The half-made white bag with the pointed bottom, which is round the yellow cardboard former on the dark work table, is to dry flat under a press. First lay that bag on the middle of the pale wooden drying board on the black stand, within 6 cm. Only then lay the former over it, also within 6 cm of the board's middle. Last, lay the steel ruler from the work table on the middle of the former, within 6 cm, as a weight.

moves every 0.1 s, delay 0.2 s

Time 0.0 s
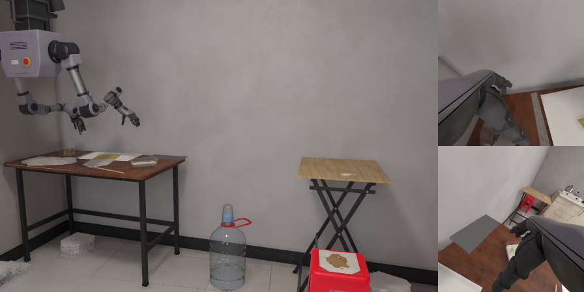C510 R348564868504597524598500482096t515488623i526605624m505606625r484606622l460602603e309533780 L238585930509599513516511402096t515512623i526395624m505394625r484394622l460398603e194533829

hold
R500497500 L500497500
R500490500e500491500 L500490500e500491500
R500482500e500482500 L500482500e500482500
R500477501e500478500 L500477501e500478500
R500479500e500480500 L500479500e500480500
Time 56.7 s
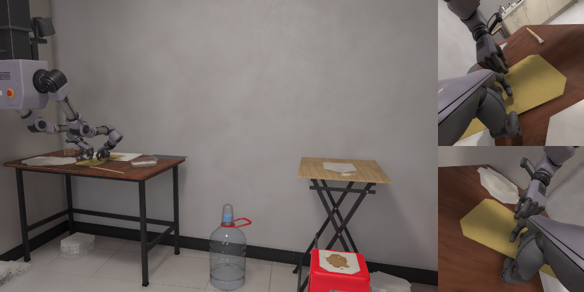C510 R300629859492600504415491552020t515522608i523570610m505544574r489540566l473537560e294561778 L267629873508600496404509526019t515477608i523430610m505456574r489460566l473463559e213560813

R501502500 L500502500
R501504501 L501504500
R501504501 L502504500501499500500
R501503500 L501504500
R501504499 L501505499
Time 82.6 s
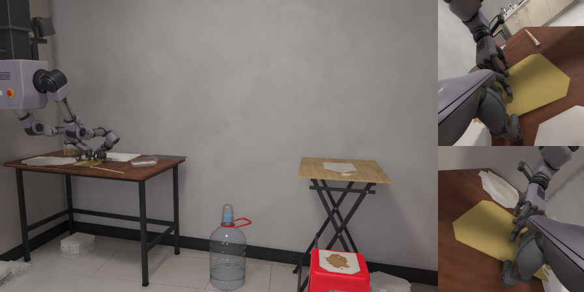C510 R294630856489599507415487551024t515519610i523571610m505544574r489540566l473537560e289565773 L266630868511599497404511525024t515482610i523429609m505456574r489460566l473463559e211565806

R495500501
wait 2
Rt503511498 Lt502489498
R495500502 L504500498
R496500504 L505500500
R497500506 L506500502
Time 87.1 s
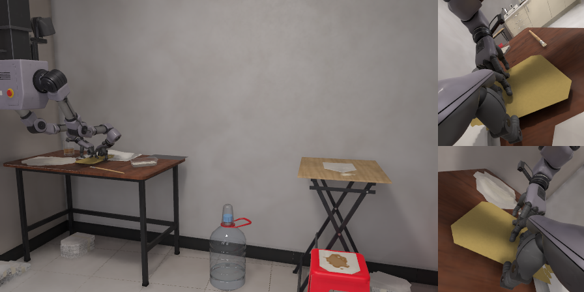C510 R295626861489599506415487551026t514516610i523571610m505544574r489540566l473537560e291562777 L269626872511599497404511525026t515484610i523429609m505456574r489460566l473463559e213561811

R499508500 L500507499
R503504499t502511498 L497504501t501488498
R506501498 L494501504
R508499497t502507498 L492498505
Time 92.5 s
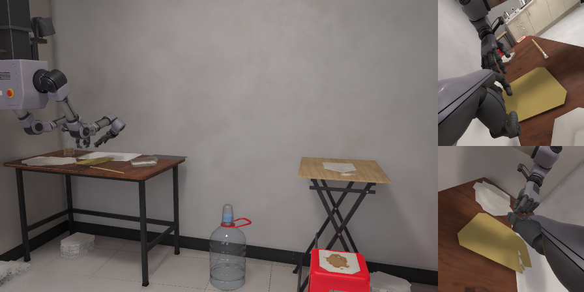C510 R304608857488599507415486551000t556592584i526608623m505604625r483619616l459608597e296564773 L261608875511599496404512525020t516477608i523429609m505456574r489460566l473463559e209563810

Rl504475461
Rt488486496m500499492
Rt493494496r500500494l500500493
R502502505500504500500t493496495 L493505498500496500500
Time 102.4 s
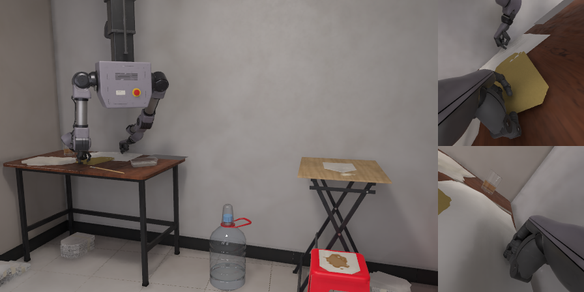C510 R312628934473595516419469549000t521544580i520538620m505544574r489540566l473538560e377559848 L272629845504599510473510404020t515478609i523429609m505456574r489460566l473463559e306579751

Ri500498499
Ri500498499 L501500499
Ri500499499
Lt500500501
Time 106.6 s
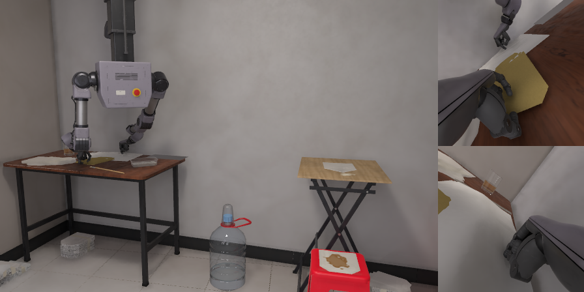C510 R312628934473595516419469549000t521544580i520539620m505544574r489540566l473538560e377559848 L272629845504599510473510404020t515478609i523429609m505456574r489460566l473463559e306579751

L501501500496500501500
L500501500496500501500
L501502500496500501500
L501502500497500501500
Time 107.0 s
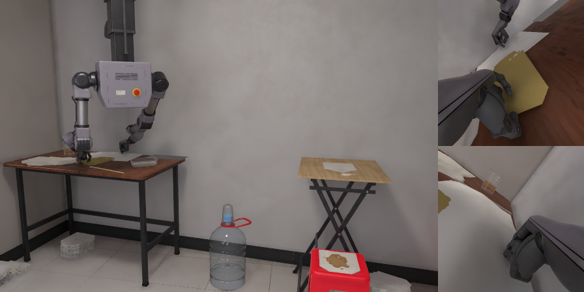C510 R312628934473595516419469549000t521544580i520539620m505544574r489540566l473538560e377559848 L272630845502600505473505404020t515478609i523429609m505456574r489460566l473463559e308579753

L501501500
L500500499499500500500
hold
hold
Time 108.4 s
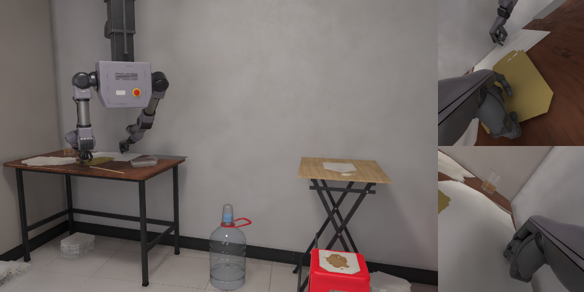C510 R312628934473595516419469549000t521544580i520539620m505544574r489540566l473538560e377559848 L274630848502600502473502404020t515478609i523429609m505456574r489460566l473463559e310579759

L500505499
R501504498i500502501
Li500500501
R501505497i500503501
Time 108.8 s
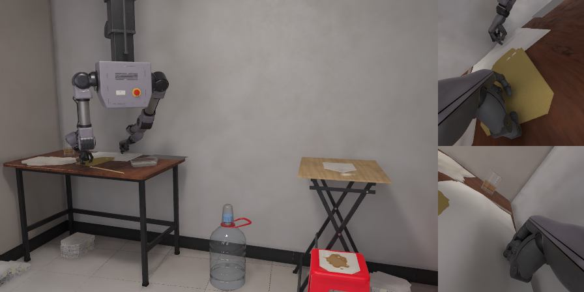C510 R313627934473595516419469549000t521544580i520539621m505544574r489540566l473538560e377559848 L274631848502600502473502404020t516478608i523430609m505456574r489460566l473463559e310579759

hold
R501504498i500504501
Lt499500501
hold
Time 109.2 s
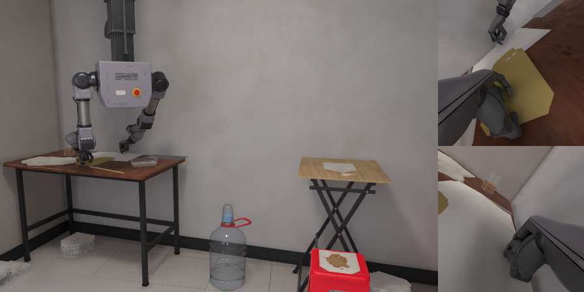C510 R313627934473595516419469549000t521544580i520539621m505544574r489540566l473538560e377559848 L274631849502600502473502404020t516478608i523430609m505456574r489460566l473463559e310579759

Ri500502502 Li500499502
R501504498i500501501
Ri500500501
hold
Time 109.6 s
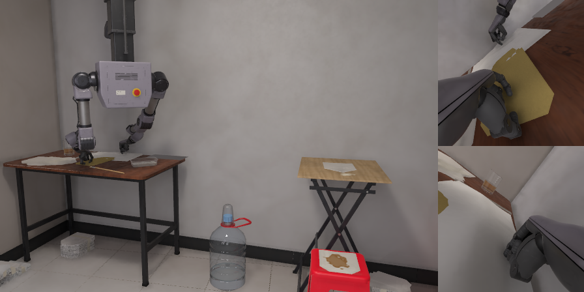C510 R313627934473595516419469549000t521544580i520539621m505544574r489540566l473538560e377559848 L274631849502600502473502404020t516478608i523430609m505456574r489460566l473463559e310579759

hold
Ri500500499 Lt499499501
Ri500499499
R502505500 Li500498502
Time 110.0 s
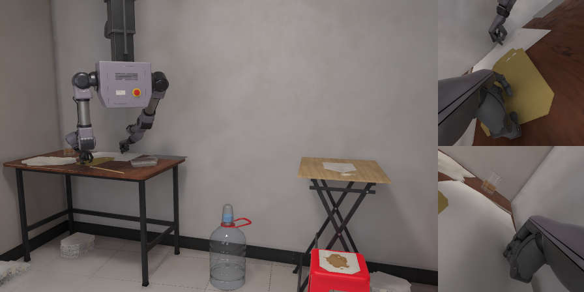C510 R313627934473595516419469549000t521544580i520539621m505544574r489540566l473538560e377559848 L274631849502600502473502404020t515478608i523430610m505456574r489460566l473463559e310579759

R504504502i500502501 Li500498501
R505504504 Li500498501
R506504505 Lt499501500i500498501
R506504507
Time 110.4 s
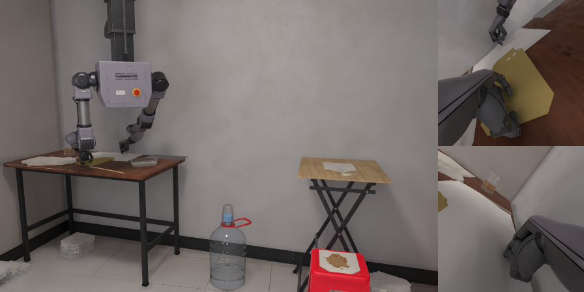C510 R313628935473595516419469549000t521544580i520538620m505544574r489540566l473538560e377558850 L274631848502600502473502404019t515476608i523429610m505456574r489460566l473463559e310579759

R507504507i500503502
R507503507 Lt500502501
R507503507 Lt501502501i500500501
R507503507i500503501
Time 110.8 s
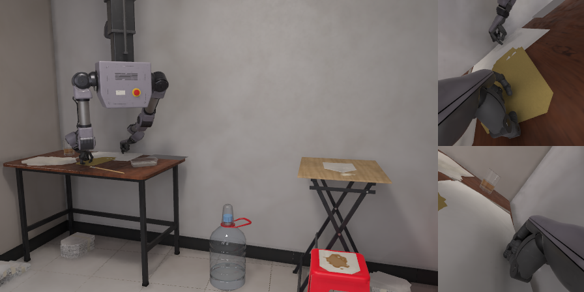C510 R314627937473595516419469549000t521544580i520539621m505544574r489540566l473538560e377555853 L274631849502600502473503404020t515477608i523428610m505456574r489460566l473463559e310579759

R506503506 Li500501501
R505503504i500503501 L501503498
hold
R504503501
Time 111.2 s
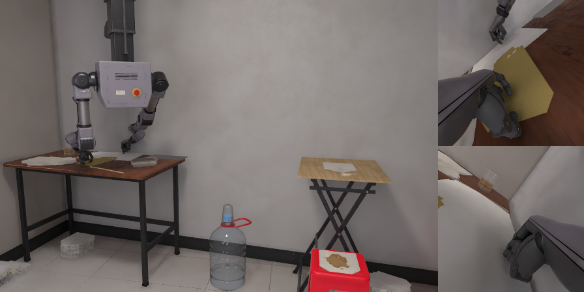C510 R315627939473595516419469549000t521544580i520540621m505544574r489540566l473538560e377553856 L274631849502600502473502404020t516477608i523429610m505456574r489460566l473463559e310579759

hold
Ri500501501
hold
hold
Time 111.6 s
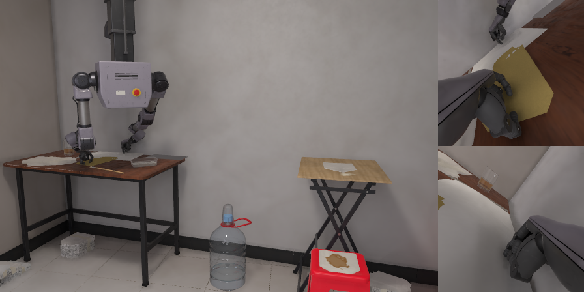C510 R315627940473595516419469549000t521544580i520540621m505544574r489540566l473538560e377553856 L274631849502600502473502404020t516478609i523429610m505456574r489460566l473463559e310579759

Lt500502500i500501500
hold
Ri500502501
hold
Ri500503501 Lt500501501i500500501
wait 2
Lt500500501
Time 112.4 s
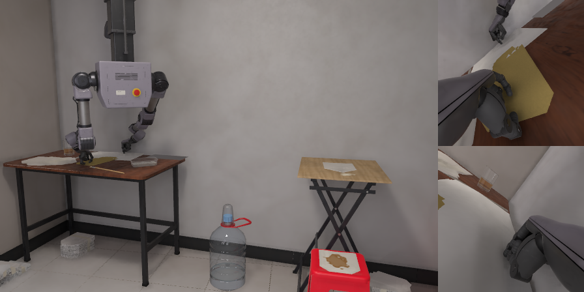C510 R315627940473595516419469549000t521544580i520541622m505544574r489540566l473538560e377553856 L274631849502600502473502404021t516478608i523430610m505456574r489460566l473463559e310579759

hold
hold
Ri500502501
hold
Ri500501501
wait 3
Ri500502501
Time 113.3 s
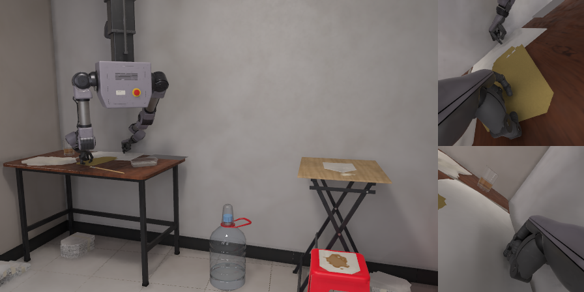C510 R315627940473595516419469549000t521544580i520541622m505544574r489540566l473538560e377553856 L274631849502600502473502404020t516478609i523430610m505456574r489460566l473463559e310579759

Ri500503501 Lt499500500
Ri500504501 L501504498
Ri500505501 L500505497
Ri501506502 L499505495
L499506494
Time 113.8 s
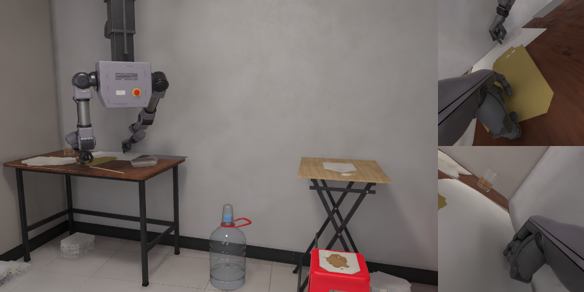C510 R315627940473595516419469549000t521543580i520543623m505544574r489540566l473538560e378553856 L274631849502600502473503404020t515478608i523430609m505456574r489460566l473463559e310579759

Ri501507502 L499506493i500500501
L498506493t500501501i500500501
Ri501507502 L499506493
Ri500505501
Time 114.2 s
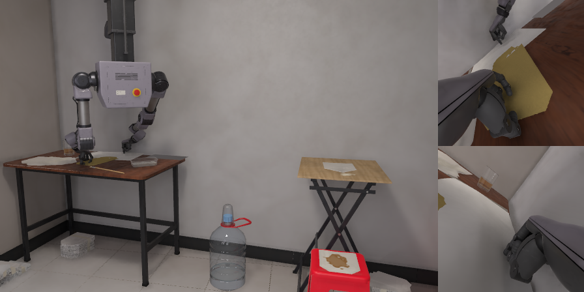C510 R315627940473595516419469549000t521544580i520544623m505544574r489540566l473538560e378553856 L273631848502600503473503404019t515476608i523429609m505456574r489460566l473463559e309579758

Ri500505502 L500506495t500502501
Li500500502
Ri501506502 Lt500503501
Ri501507502
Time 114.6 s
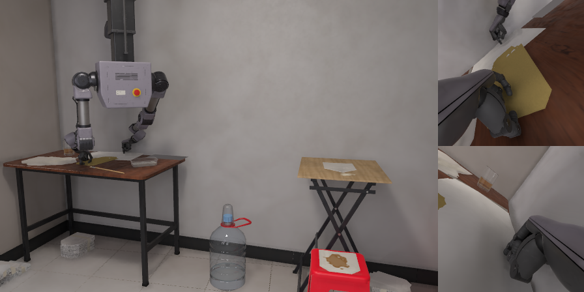C510 R315627940473595516419469549000t521544580i520546624m505544574r489540566l473538560e378553856 L273631847502600503473503404019t516477608i523429609m505456574r489460566l473463559e309579757

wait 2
Ri501507502 Lt500503501
Ri501508502
hold
Li500500502
Ri501509503 L499501491498501501500
L495489481497503501500
L490480469496505502500t500499500
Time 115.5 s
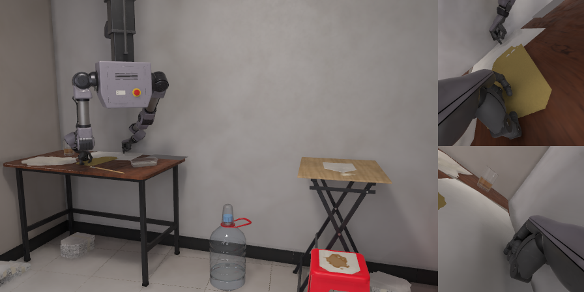C510 R315627940473595516419469549000t521544580i520547625m505544574r489540566l473538560e378553856 L273631846501600502473502404022t516479608i523429610m505456574r489460566l473463559e309579757

Ri500505501 L485482460495508502500
Ri500504501 L483490453495509502500i500500499
Ri500503501 L482493450495509502500t500499500
L485494456495508502500i500500499
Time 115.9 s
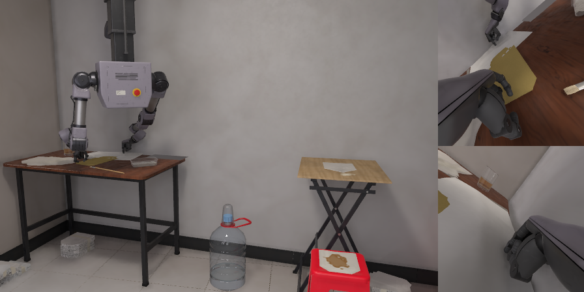C510 R316627940473595516419469549000t521544580i521550625m505544574r489540566l473538560e378553856 L267624830498600496463495407021t516478608i523429611m505456574r489460566l473463559e300577742

Ri500501500 L492497478497504501500
hold
Ri500501500
Ri500498500
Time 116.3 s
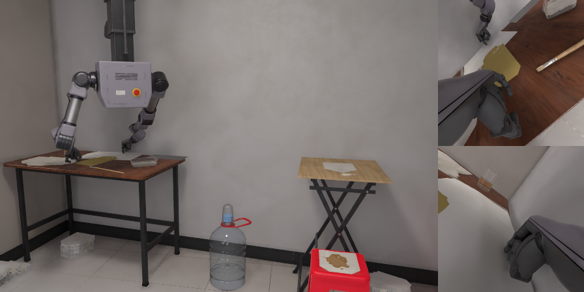C510 R315627940473595516419469549000t521544580i521550625m505544574r489540566l473538560e378553856 L263623818495600492457490410020t516478608i523429610m505456574r489460566l473463559e291573731

hold
Ri500496498
L499501500
hold
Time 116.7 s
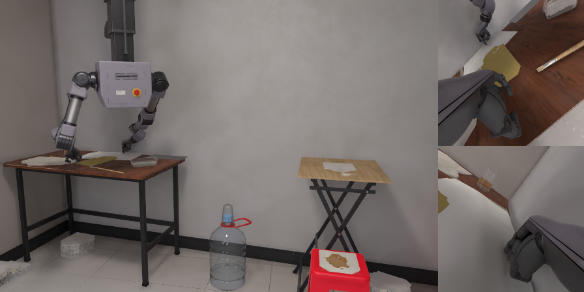C510 R315627940473595516419469549000t521544580i521549625m505544574r489540566l473538560e378553856 L263623818496600491457490410020t516478608i523429610m505456574r489460566l473463559e291573731

Ri500496499
Ri500496499
Ri499493497
Ri499491496 L500500499
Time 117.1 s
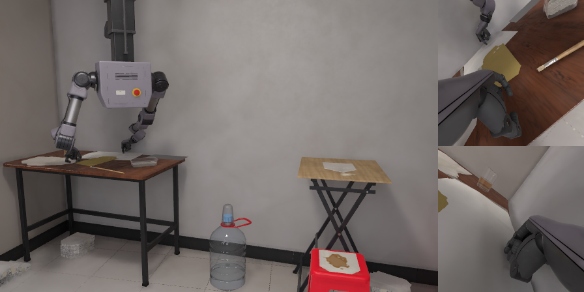C510 R315627940473595516419469549000t521544580i520548625m505544574r489540566l473538560e378553856 L263623819496600491457490410020t516478608i523429610m505456574r489460566l473463559e291573732

hold
Ri499494497 Lt505497501i500496502m500500502
Ri500495498 Lt527483503i502481508m500499518r500501509l500500502
Ri500496498 Lt544463495i504455505m500467547r500489536l500500516
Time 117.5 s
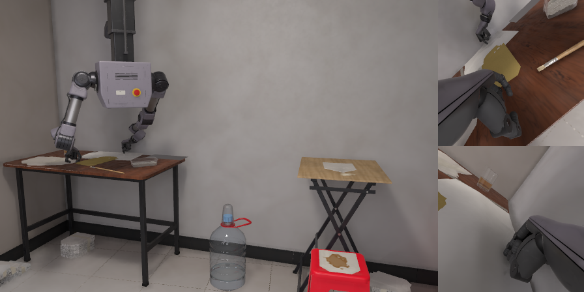C510 R315627940473595516419469549000t521544580i520541622m505544574r489540566l473538560e377553856 L263623818496600491457490410020t517477609i523428610m505456575r489460566l473463559e291573732

Lt542446480i506440488m500413539r496445552l495474541
Lt517440467i505453481m500397504r492403525l486430533
Ri500498499 Lt494454470i503476483m500429478r492410490l483418503
Lm500473481
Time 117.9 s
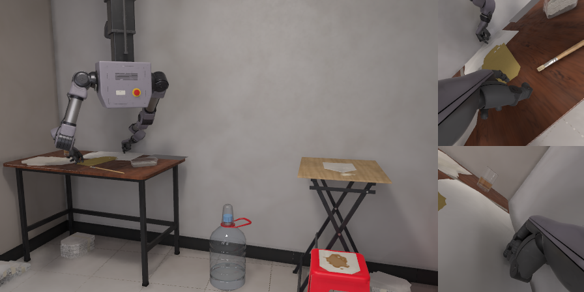C510 R315627940473595516419469549000t521544580i520539621m505544574r489540566l473538560e377553856 L263623818496600491457490410037t571421592i529365605m505375622r485404622l468433603e291573732

Ri500499499 Lt492492495i500498497m500493493
Lt495497499
hold
hold
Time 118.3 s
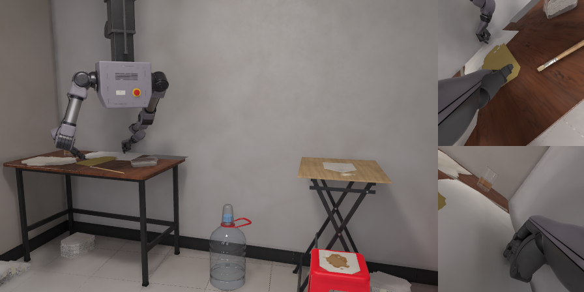C510 R315627940473595516419469549000t521544580i520540621m505544574r489540566l473538560e377553856 L263623818496600491457490410029t558397575i530360601m505347602r480356598l456378586e291573732

hold
Ri500498499
Ri500497499 Lt501500500
hold
Lt499500500
Lt497499500
hold
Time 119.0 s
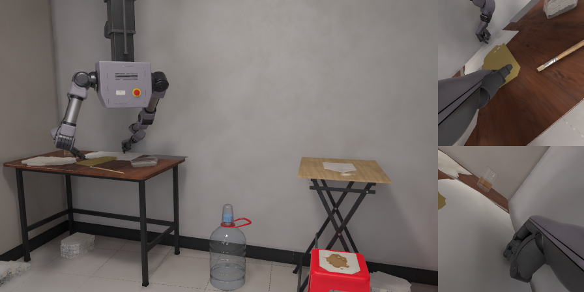C510 R315627940473595516419469549000t521544580i520539621m505544574r489540566l473538560e377553856 L263623818496600491457490410029t557397574i530360601m505347602r480355598l456378585e291573732

Ri500498499 Lt499499500
L501503501t501500500
Ri500499499 L503508503
L504510505t501500500
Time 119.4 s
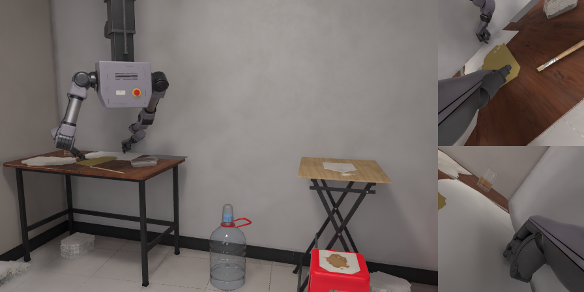C510 R315627940473595516419469549000t521544580i520539621m505544574r489540566l473538560e377553856 L263623818496600491457490410028t555396574i530360601m505347602r480355598l456378585e291573732

L504511505t501501500
L502511504t499500500
L502512502t497499500
L501511501t498499500
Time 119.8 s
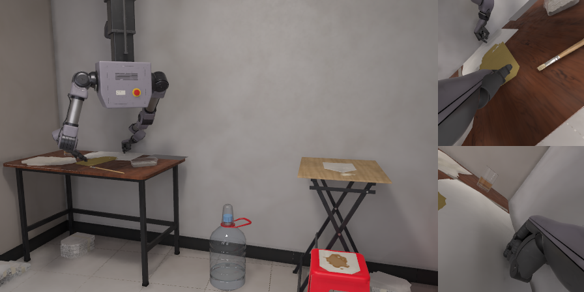C510 R315627940473595516419469549000t521544580i520540621m505544574r489540566l473538560e377553856 L264627821496600491457490410029t557397574i530360601m505347602r480355598l456378585e295575736

Ri500498499 L501509500t498499500
L501505499t501500500
Ri500497499
L500502499
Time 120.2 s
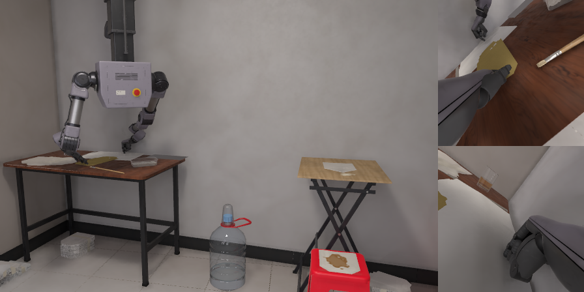C510 R315627940473595516419469549000t521544580i520540621m505544574r489540566l473538560e377553856 L264631822496600492457491410028t554396574i530360601m505346601r480355598l456378585e296576737

Lt499500500
Lt501500500
Ri500498499 Lt501500500m500502502
Lm500502503
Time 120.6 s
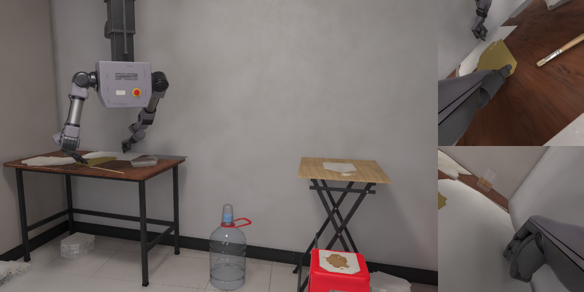C510 R315627940473595516419469549000t521544580i520539621m505544574r489540566l473538560e377553856 L264632822496600492457491410029t555396574i530359600m505345600r480355598l456378585e296576737

Ri500499499
Lt499500500
Ri500500499 Lt501500500m500503503
Lt500501500
Ri500499500 L500502497t500500501
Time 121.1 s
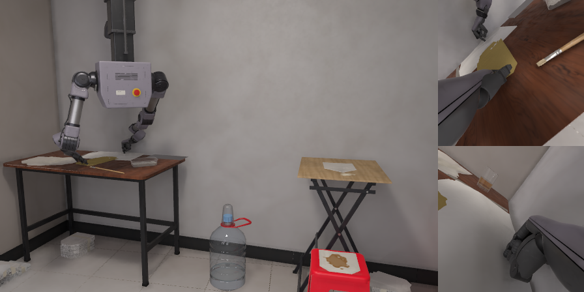C510 R315627940473595516419469549000t521544580i520540621m505544574r489540566l473538560e377553856 L264632822496600492457491410029t556396574i530359600m505346601r480355598l456378585e295576737

Ri500498500 L499503495m500503503
Ri500497499 L499503494m500503504
L499503494t500500499m500504505
L498503493m500505506
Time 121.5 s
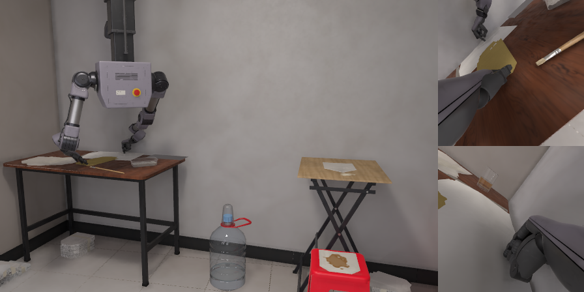C510 R315627940473595516419469549000t521544580i520539621m505544574r489540566l473538560e377553856 L264632821496600493457492410030t556396575i530359600m505344599r480355598l456378585e295575735

L498503493i500497496
Ri500499499 L498504493
L498504493i500497496m500506507
Ri500499500 Li500498496m500507508
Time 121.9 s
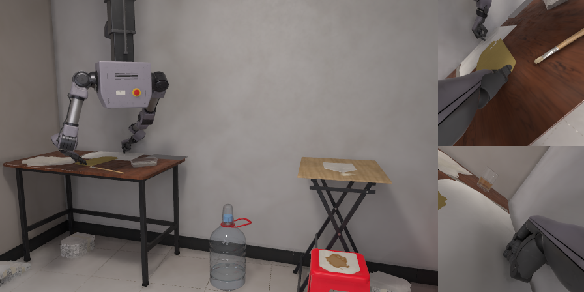C510 R315627940473595516419469549000t521544580i520539620m505544574r489540566l473538560e377553856 L263632819496600493457492410031t556396574i530358599m505344598r480355598l456378585e294574733

Li500498496
L500503496i500498495m500508509
Ri500499499 Lm500509510
Li500499497
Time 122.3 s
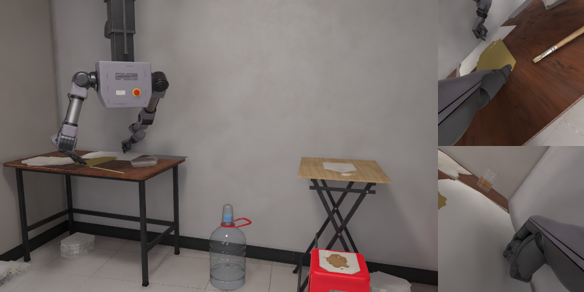C510 R315627940473595516419469549000t521544580i520539621m505544574r489540566l473538560e377553856 L263633819496600493457492410032t556396574i530356597m505344599r480355598l456378585e293574733

Ri500501500 Li500501501m500510511
Li500502504
Lm500511511
Li500500501m500511512
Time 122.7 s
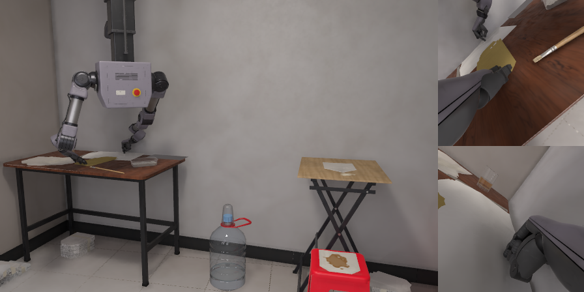C510 R315627940473595516419469549000t521544580i520540621m505544574r489540566l473538560e377553856 L263632819496600494457493410031t556396574i530357596m505344599r480355598l456378585e293574732

Ri500499500 L500503496m500512512
hold
hold
Lm500511511
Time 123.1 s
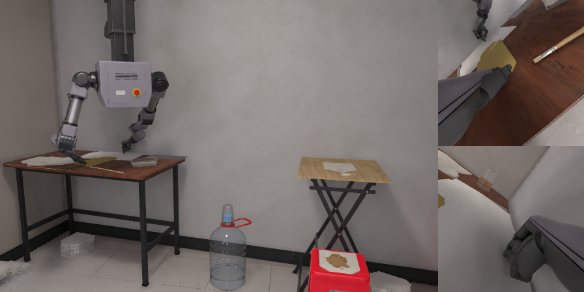C510 R315627940473595516419469549000t521544580i520539621m505544574r489540566l473538560e377553856 L263632819496600494457493410030t556396574i530357597m505346601r480355598l456378585e293574732

Lm500511511
hold
Ri500501500
hold
hold
Lm500512512
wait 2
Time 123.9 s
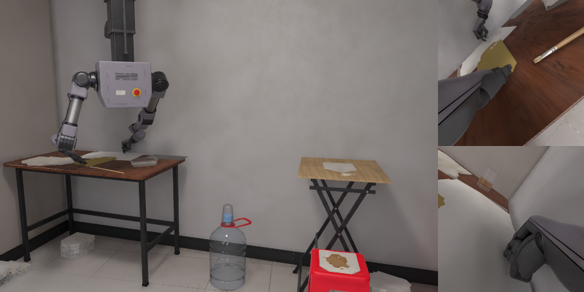C510 R315627940473595516419469549000t521544580i520540621m505544574r489540566l473538560e377553856 L263632819496600494457493410030t556396574i530357597m505346601r480355598l456378585e293574732

hold
Ri500499500
hold
hold
hold
